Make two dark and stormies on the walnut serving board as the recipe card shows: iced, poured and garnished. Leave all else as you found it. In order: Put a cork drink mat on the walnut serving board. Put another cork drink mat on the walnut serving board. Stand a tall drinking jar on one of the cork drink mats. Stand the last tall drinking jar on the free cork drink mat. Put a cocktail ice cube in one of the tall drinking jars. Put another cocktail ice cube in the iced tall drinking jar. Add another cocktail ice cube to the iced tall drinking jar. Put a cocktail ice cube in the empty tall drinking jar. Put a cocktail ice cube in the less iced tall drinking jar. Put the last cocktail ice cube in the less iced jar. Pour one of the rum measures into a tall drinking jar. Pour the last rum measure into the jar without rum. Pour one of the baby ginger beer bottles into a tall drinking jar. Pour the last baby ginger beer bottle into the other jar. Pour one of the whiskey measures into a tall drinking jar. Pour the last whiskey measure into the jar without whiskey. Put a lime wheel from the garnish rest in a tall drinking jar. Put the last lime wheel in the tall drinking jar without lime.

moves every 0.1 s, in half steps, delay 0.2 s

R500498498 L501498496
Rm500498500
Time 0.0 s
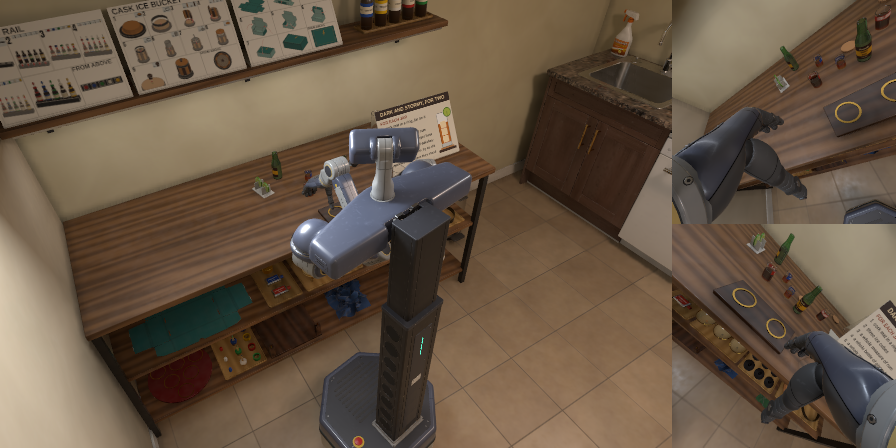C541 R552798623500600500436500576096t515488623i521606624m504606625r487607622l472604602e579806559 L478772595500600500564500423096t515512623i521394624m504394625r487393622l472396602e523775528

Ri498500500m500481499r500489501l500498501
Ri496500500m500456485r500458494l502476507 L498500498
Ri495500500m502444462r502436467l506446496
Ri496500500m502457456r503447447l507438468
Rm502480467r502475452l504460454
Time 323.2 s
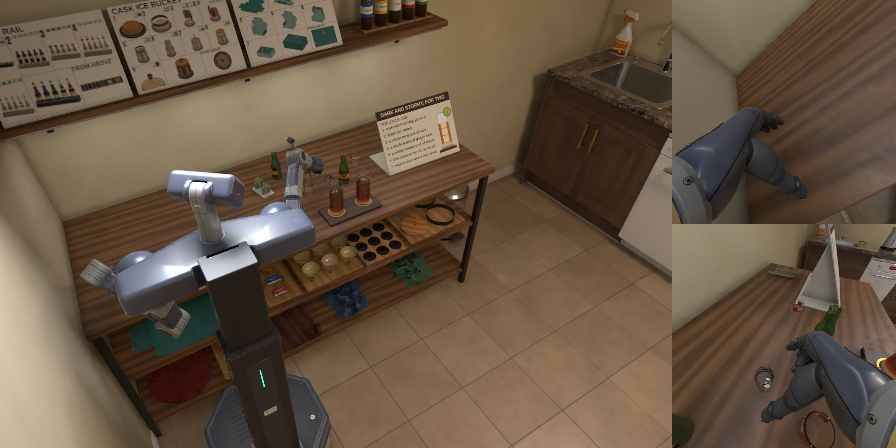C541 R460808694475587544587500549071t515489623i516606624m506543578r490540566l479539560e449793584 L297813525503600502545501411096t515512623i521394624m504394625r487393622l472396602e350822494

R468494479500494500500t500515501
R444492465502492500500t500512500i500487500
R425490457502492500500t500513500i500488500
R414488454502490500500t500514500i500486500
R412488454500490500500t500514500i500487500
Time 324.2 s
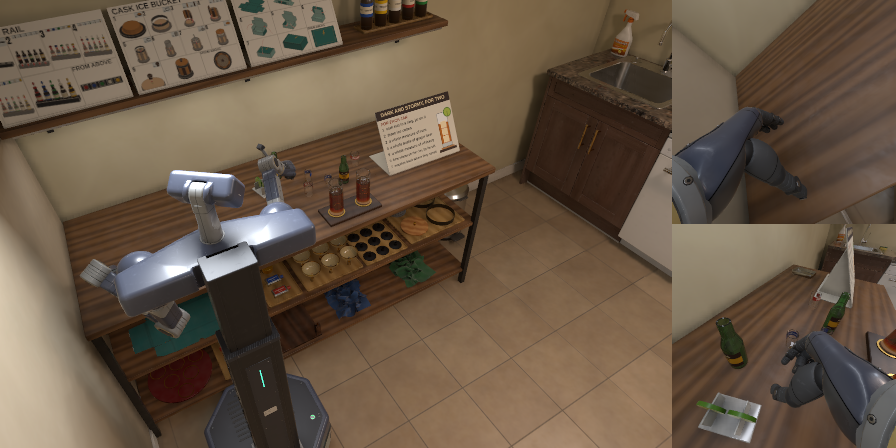C541 R427803676470586540579499561018t515524625i515571625m506544574r490540566l479539560e439803576 L297813524503600502545501411096t515512623i521394624m504394625r487393622l472396602e350822494

R452506483498492502500t500502500i500497500m500500501r499500500l500501500
R477508495t500504500i500496500l500500501
R494504499500498500500t500501500i499500500m500500501r500500501l500500501
Rt501510497i501490497m500500498r500500499l500500499
Rt500502500i500499500m500500499r501500500l500500499
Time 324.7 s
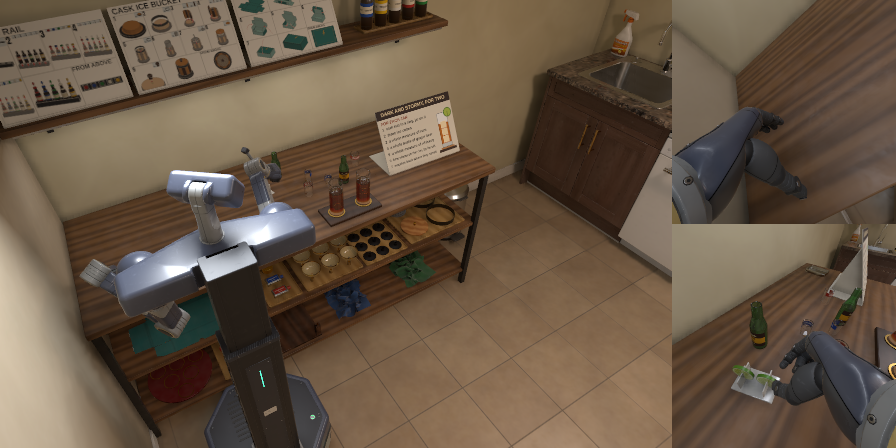C541 R413803671467587537575500566010t515528624i515565625m506543574r490540566l479539560e434804573 L297813524503600502545501411096t515512623i521394624m504394625r487393622l472396602e350822494

Rt501506499i501494499m500500499r500500499
Rt501511497i502490497m500500497r500500497l501500497
Rt500501500i500499500m500500501r500500501l501500500
R502498498t499494502i499506502l500500501
Rr500500502l500500502
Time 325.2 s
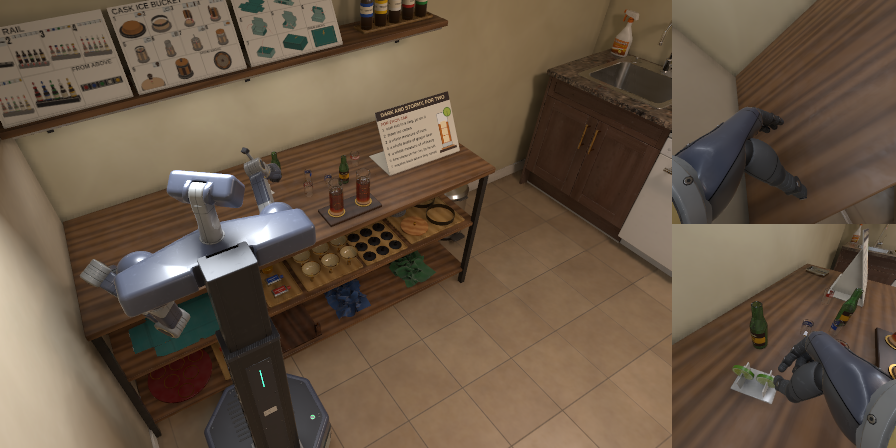C541 R414803671467587537575500567000t516539622i517554623m506543572r490540564l479539558e434804573 L297813524503600502545501411096t515512623i521394624m504394625r487393622l472396602e350822494

hold
Rt500498500
hold
R498506502
R492520507
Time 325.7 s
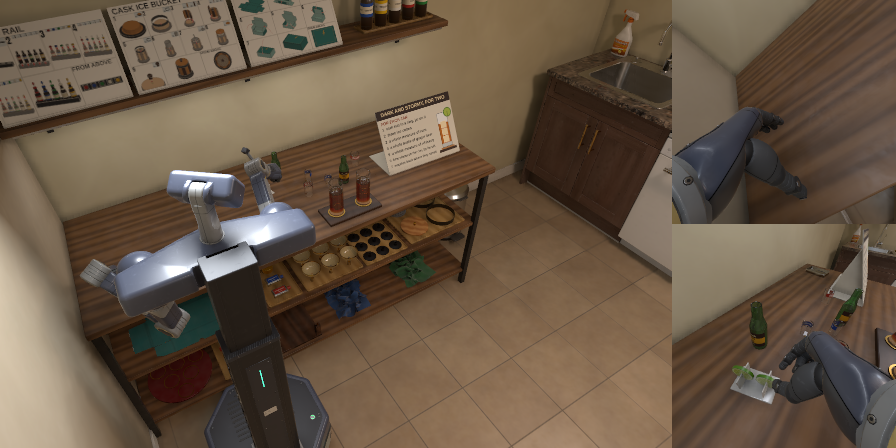C541 R414803671467587537575500567008t515530625i516563625m506543574r490540566l479539559e434804573 L297813524503600502545501411096t515512623i521394624m504394625r487393622l472396602e350822494

R487532512
R484540515
R486538515
R490528510
R493516505
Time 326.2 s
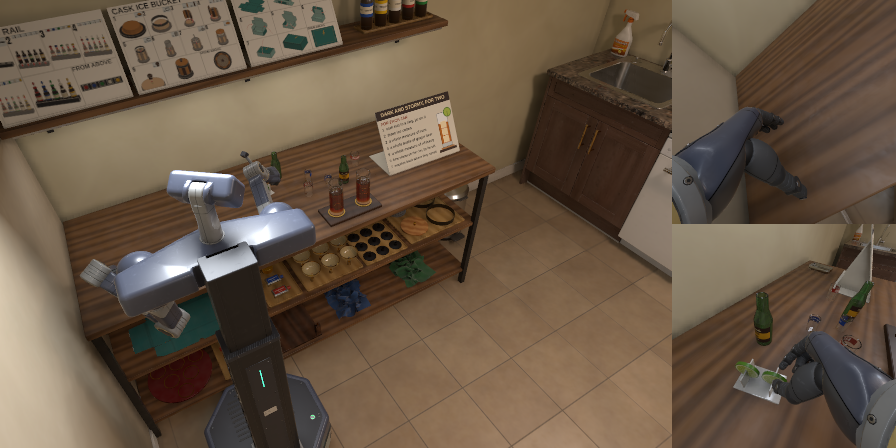C541 R411810674467587537575500567008t515530624i516563626m506543574r490540566l479539559e434804573 L297813524503600502545501411096t515512623i521394624m504394625r487393622l472396602e350822494

hold
hold
Rt500504500i500496500
Rt500505500i500495500
Rt500505500i500495500
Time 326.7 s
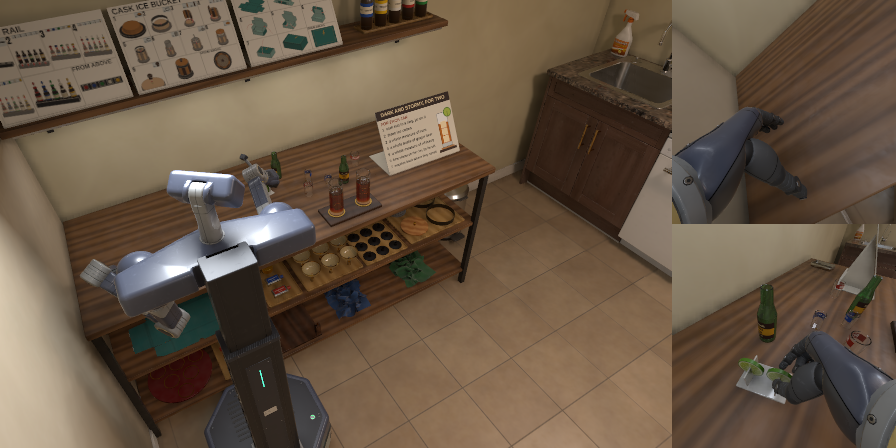C541 R410814676467587537575500567008t515530624i516563626m506543574r490540566l479539559e433805572 L297813524503600502545501411096t515512623i521394624m504394625r487393622l472396602e350822494

Rt500504500i501494500
Rt500504500i501495500
Rt500504500i501494500
hold
Rt500503499i500494498
